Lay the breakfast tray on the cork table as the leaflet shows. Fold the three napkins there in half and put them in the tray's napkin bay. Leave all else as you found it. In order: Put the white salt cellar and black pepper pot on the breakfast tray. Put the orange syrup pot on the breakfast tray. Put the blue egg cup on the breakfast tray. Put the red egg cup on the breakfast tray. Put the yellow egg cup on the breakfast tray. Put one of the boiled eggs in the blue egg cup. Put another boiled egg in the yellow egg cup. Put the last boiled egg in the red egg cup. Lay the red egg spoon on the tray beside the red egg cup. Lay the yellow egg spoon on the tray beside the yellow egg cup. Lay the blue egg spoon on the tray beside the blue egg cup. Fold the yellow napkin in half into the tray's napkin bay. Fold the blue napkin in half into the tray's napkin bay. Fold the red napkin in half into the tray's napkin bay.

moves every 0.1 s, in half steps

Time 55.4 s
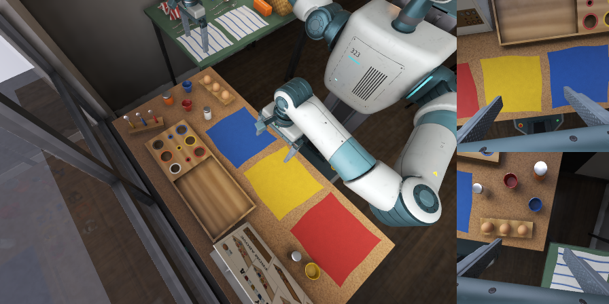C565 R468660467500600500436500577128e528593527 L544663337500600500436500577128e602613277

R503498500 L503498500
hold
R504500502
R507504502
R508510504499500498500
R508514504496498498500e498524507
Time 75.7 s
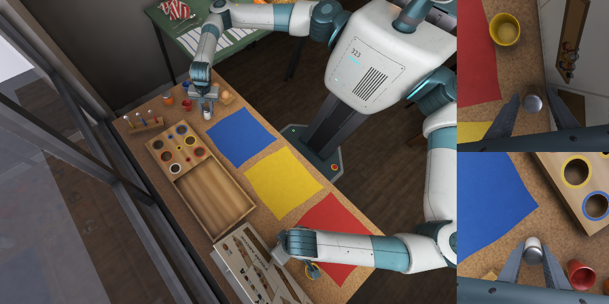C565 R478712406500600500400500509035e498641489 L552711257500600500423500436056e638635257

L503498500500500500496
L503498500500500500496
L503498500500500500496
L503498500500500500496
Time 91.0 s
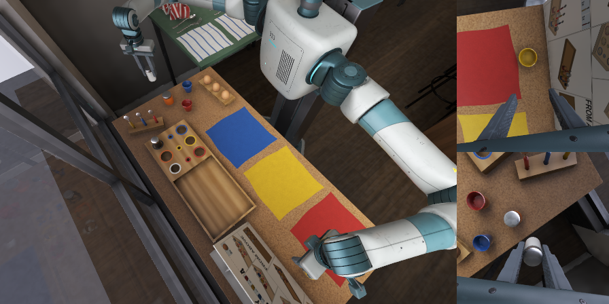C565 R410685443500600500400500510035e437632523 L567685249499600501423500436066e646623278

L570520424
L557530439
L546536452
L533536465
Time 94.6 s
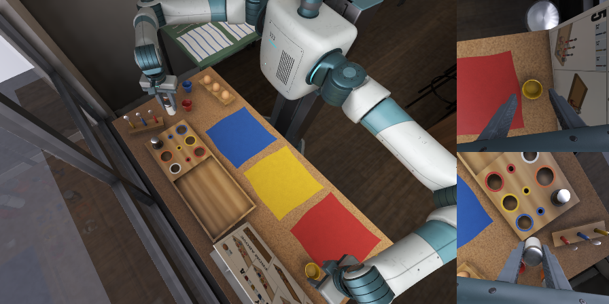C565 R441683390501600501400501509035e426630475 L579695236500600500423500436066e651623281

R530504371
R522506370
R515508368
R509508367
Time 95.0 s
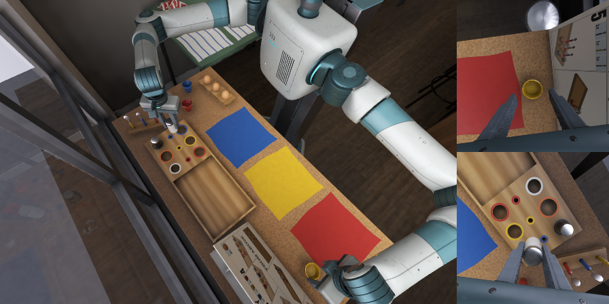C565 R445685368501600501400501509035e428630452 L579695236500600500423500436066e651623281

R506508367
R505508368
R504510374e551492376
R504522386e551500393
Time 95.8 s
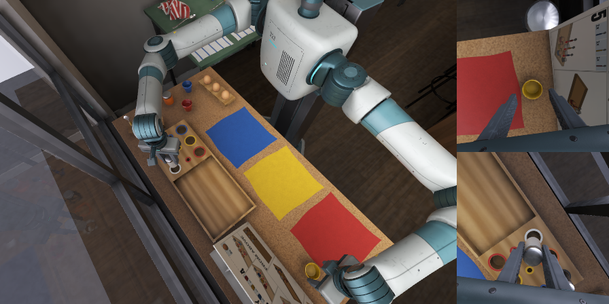C565 R446695334501600501400501509035e442632419 L579695236500600500423500436066e651623281

R498550497 L501496504
R500536503
R500524503
hold
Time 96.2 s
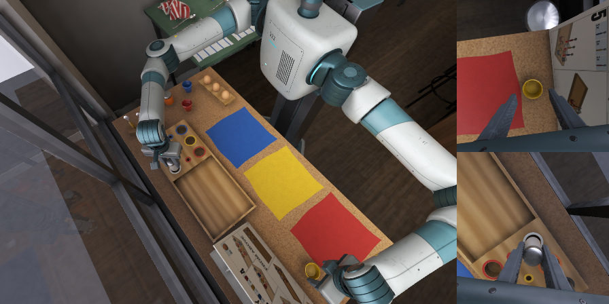C565 R446701333500600500400500509035e442637419 L579695236500600500423500436066e651623281

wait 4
R501498504
R499498506
R498498507
hold
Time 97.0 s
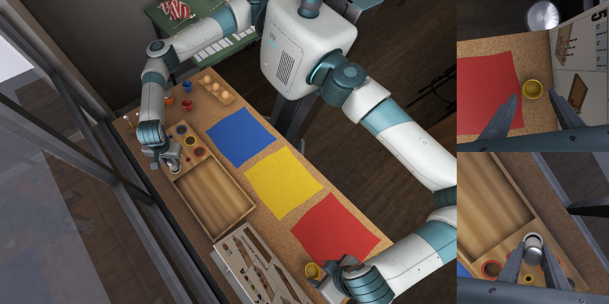C565 R446702334500600500400500509035e442637419 L579695236500600500423500436066e651623281

hold
hold
R501500502
R503502500
R503504500
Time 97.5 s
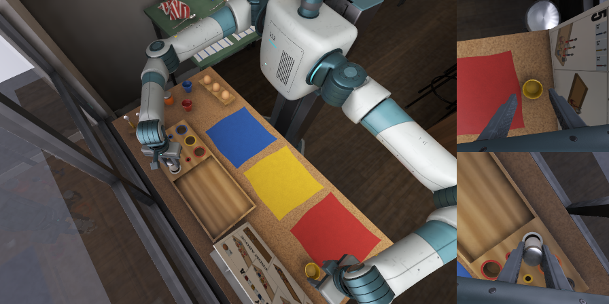C565 R446703334500600500400500509035e442637419 L579695236500600500423500436066e651623281

R503506500
R501508502
R501510502
R501510502
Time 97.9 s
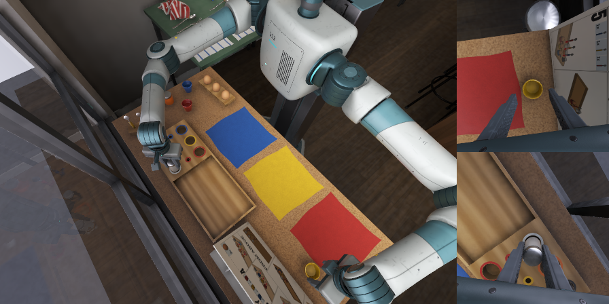C565 R446704334500600500400500509035e443638419 L579695236500600500423500436066e651623281

R501512502
R500514503
R500516503
R500516503
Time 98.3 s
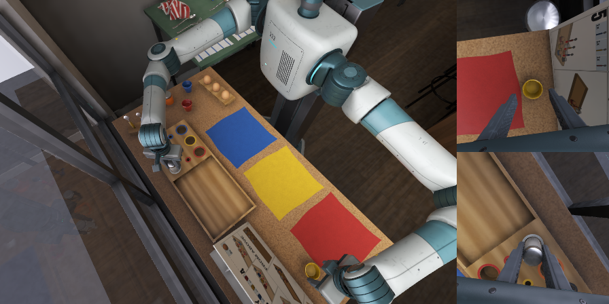C565 R446707334500600500400500509035e443640419 L579695236500600500423500436066e651623281

R501514502
R502510503
R502506503
hold
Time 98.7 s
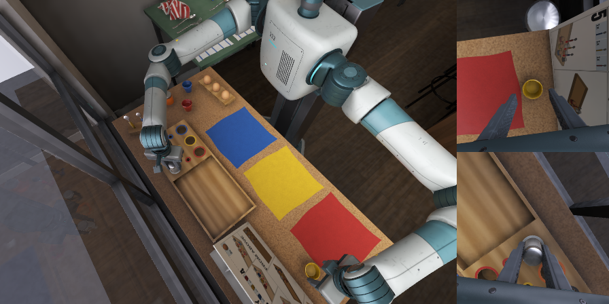C565 R446709333500600500400500509035e443641419 L579695236500600500423500436066e651623281

R500500503
hold
hold
hold
R502498503500500500521
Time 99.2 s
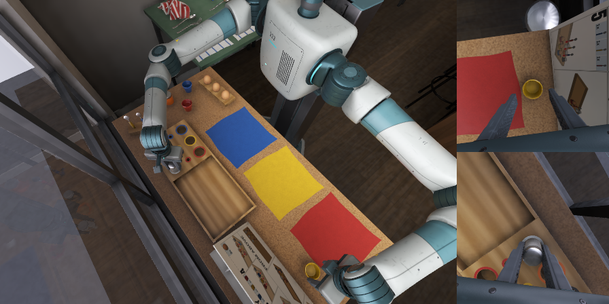C565 R446710333500600500400500509035e443642419 L579695236500600500423500436066e651623281

hold
hold
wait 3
R500492503500500500514
R500486503
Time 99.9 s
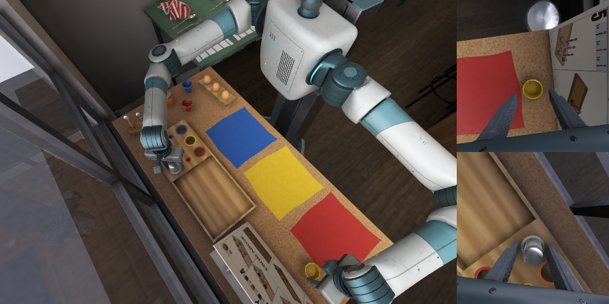C565 R446710334500600500400500509069e443642419 L579695236500600500423500436066e651623281

R501474502
R501464502
R501450502
R500436503
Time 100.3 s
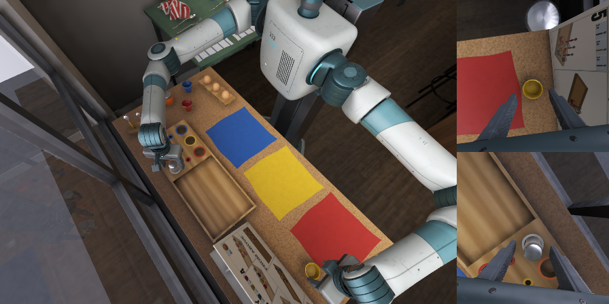C565 R446705333500600500400500509070e443639419 L579695236500600500423500436066e651623281

R499422506
R498410514e492448503
R496416541
R491428574
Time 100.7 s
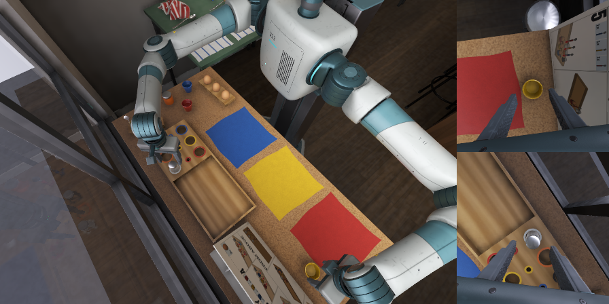C565 R445691335500600500400500509070e441631420 L579695236500600500423500436066e651623281

R489454607
R485474625
R485488635
R484496638e458506623
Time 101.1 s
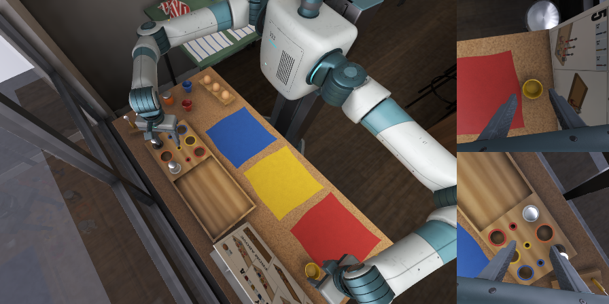C565 R443685354500600499400500509070e433630438 L579695236500600500423500436066e651623281

R486496639e463500626
R483496639500502500500e470500629
R481498640
R480500639
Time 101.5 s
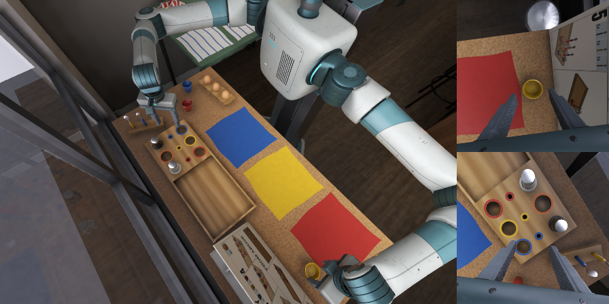C565 R440685376499600499400499509070e427630460 L579695236500600500423500436066e651624281

R477504638
R473506636
R468510635
R464512634
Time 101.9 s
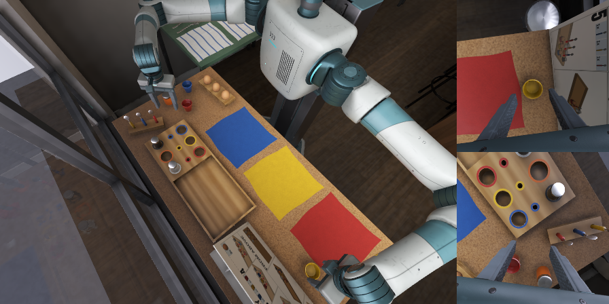C565 R436686399499600499400500510070e426632483 L579695236500600500423500436066e651623281

R461514633
R458518630
R459530624e531504620
R463544609
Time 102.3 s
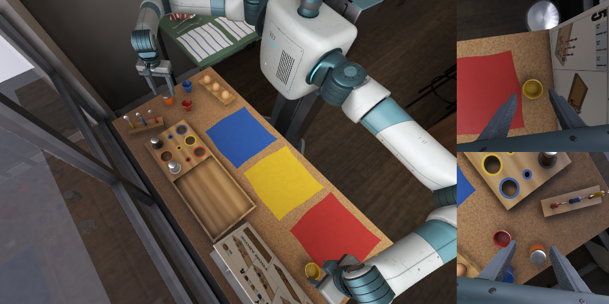C565 R429689420500600499400500510070e430633505 L579695236500600500423500436066e651623281

R474566581
R483580551
R493584523
R497578510
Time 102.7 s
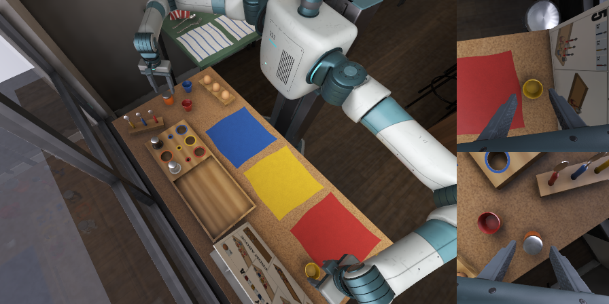C565 R425701430500600499400500510070e434637515 L579695236500600500423500436066e651623281

R500564503
R501550502
R501534504
R500522503
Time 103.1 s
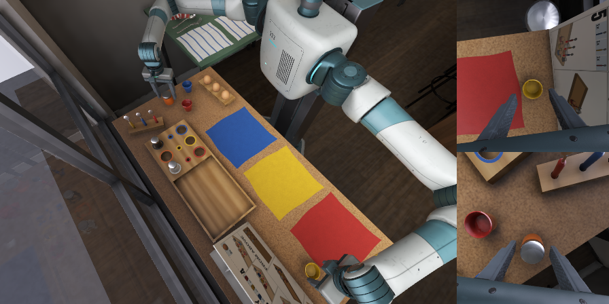C565 R425711431500600500400500510070e435642515 L579695236500600500423500436066e651623281

R501512502
hold
hold
hold
hold
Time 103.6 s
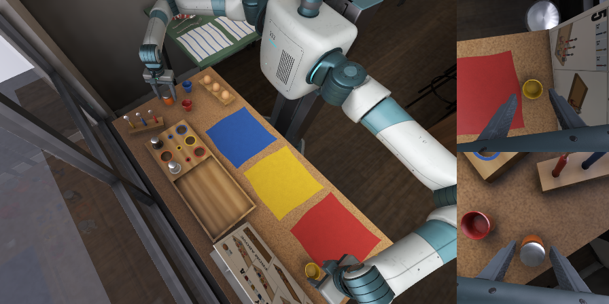C565 R425712431500600500400500510070e435642515 L579695236500600500423500436066e651623281

hold
hold
R500500503
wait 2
R501500502500500500496
hold
R501498502500500500496
R501498502500500500496
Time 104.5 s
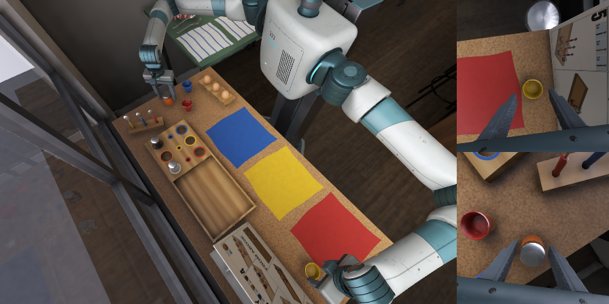C565 R425713431500600500400500510064e435642515 L579695236500600500423500436066e651623281

R501498502500500500496
R501498502500500500496
R500498503500500500496
R500498503500500500496
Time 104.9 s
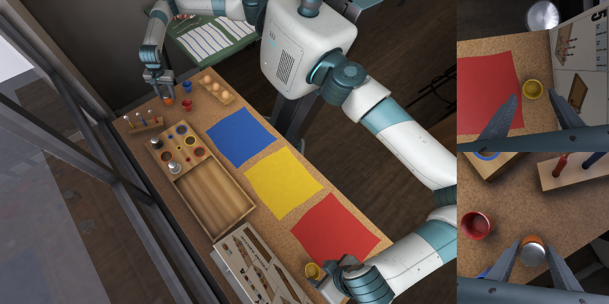C565 R425713431500600500400500510056e435642515 L579695236500600500423500436066e651623281

R500500503500500500496
R501500502500500500496
R501500502500500500496
R501498502500500500496
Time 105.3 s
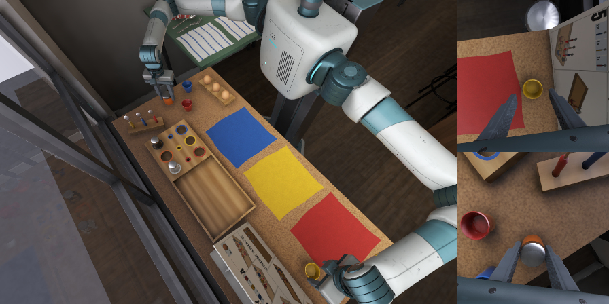C565 R425713431500600500400500509048e435642515 L579695236500600500423500436066e651623281

R500498503500500500496
hold
hold
R501498502500500500496
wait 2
R501494502
R501488502
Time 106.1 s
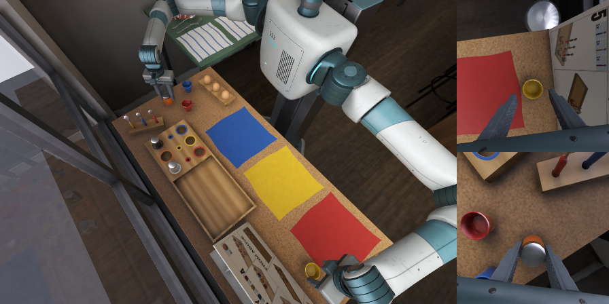C565 R425713431500600500400500509047e435642515 L579695236500600500423500436066e651623281

R501476502
R501464504
R501450504
R500436503e494468499
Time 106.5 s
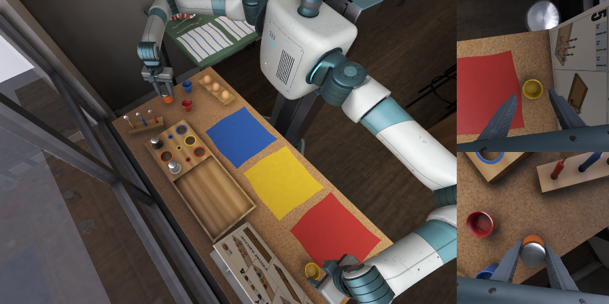C565 R425708431500600500400500509047e435640515 L579695236500600500423500436066e651623281

R502420499
R505410494
R514410472
R524420446
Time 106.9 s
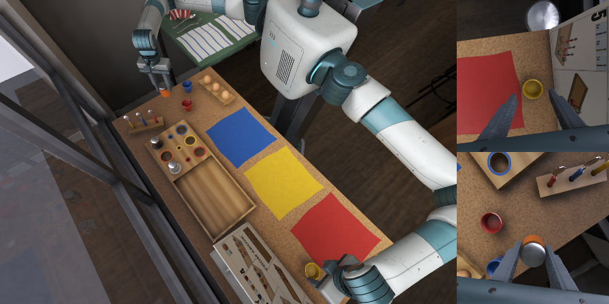C565 R426694429500600500400500510047e433634514 L579695236500600500423500436066e651623281

R535444418
R543466399
R548484388
R548490385e477496381
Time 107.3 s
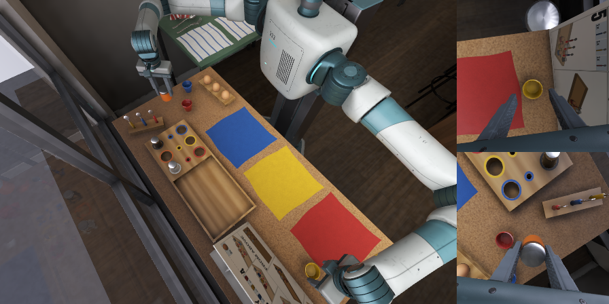C565 R431687416500600501400500510047e428632497 L579695236500600500423500436066e651623281

R547494384
R544494383
R539494382
R530494381
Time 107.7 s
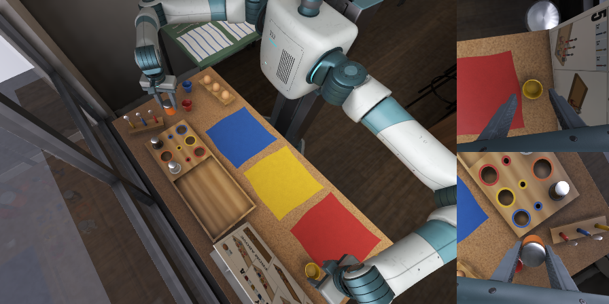C565 R439686394500600501400500509047e426632476 L579695236500600500423500436066e651623281

R518494378
R506494377
R492494378497498502500
R481494379
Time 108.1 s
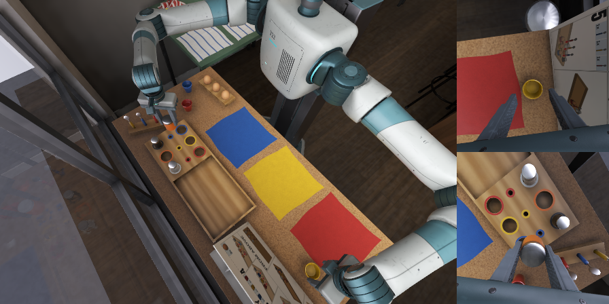C565 R441686373501600501400501509047e428631455 L579695236500600500423500436066e651623281

R472496381
R468502386
R471524406e530502411
R478546431e526516435
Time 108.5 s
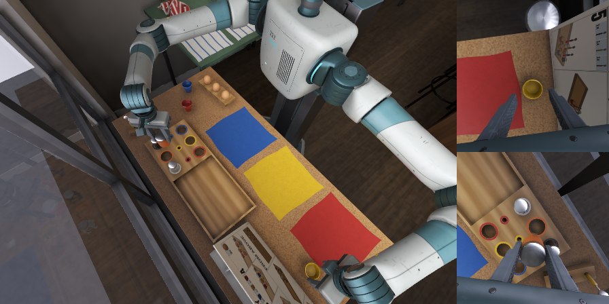C565 R436687353500600501400500509047e433630437 L579695236500600500423500436066e651623281

R485564461e518530464
R491566484e509532483
R496560498
R500548503
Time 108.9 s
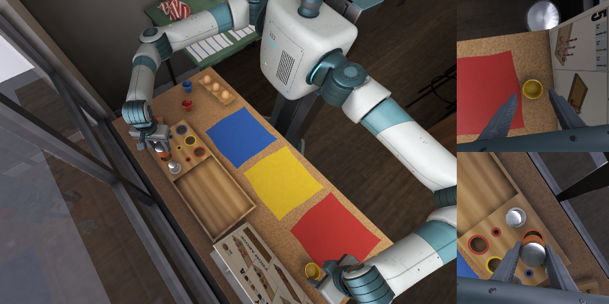C565 R434698348500600500400500509047e435635433 L579695236500600500423500436066e651623281

R500534503
R500522503
R500510503
hold
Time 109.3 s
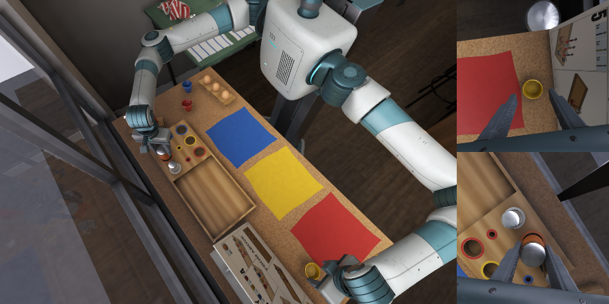C565 R434703348500600500400500509047e435638434 L579695236500600500423500436066e651623281

hold
R502498503
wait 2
R500500503
R500502503
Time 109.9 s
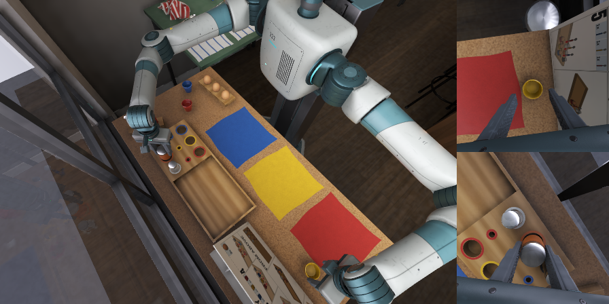C565 R434703348500600500400500509047e435638434 L579695236500600500423500436066e651623281

R501506504
R502508503
R502510503
R501510502
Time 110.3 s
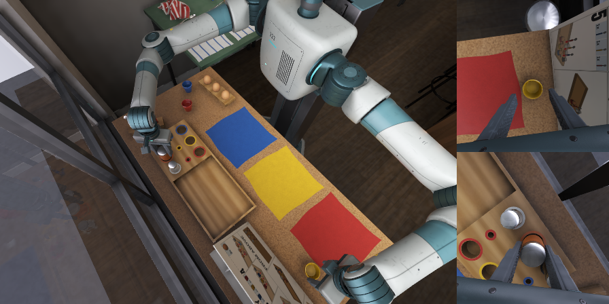C565 R434705348500600500400500509047e435639434 L579695236500600500423500436066e651623281

R500512503
R500514503
R500514503
R501514502
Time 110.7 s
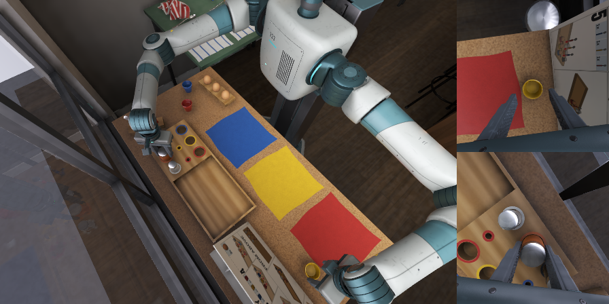C565 R434708348500600500400500509047e435641434 L579695236500600500423500436066e651623281

R501514502
R502514503
R502510503
R501506504
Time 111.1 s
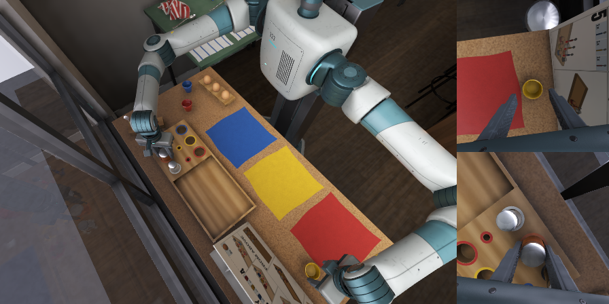C565 R434710348500600500400500509047e436642434 L579695236500600500423500436066e651623281

R500502503
hold
hold
R501498502
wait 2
